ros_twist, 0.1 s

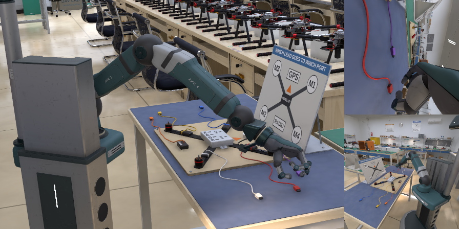R -20 -744 33, -54 -43 -72, 61 -80 3, 13, tips 17 27 106, 18 66 108, 6 43 74. Base. Camera -1479 -1055 705, 86 41 -30, 41 -91 -6

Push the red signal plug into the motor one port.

twist: {linear: {x: 0.000, y: -0.005, z: -0.005}, angular: {x: 0.00, y: 0.00, z: 0.00}}
gripper: {position: 0.013}
thumb: {thumb_x: 0.000, thumb_y: 0.000, thumb_z: 0.000}
index: {index_x: 0.000, index_y: 0.000, index_z: 0.000}
middle: {middle_x: 0.000, middle_y: 0.000, middle_z: 0.000}
cmd_vel: {linear: {x: 0.000, y: 0.000}, angular: {z: 0.00}}
